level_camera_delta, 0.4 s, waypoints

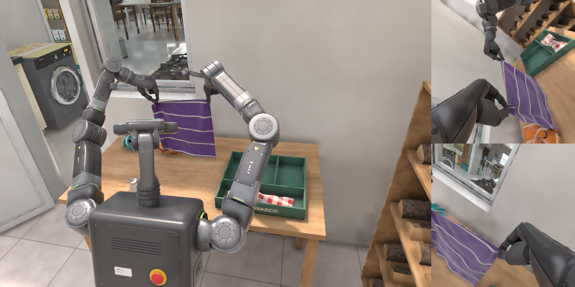R -63 521 1177, -15 97 19, 12 -17 98, 0, tips 13 41 125, 17 50 125, 7 45 63, -10 43 56, -22 41 51. L -305 525 1227, 23 94 25, -97 22 6, 0, tips 16 -40 123, 17 -54 124, 7 -45 63, -10 -43 56, -22 -42 51. Base. Camera 1605, -3 53 85, 100 6 0

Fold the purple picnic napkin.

R501506500500500500500t504525491i504477489m499500500r500500500l501499501 L500506501500500500500t501484494i502514494m500500501r500500500l500500500 B499500500
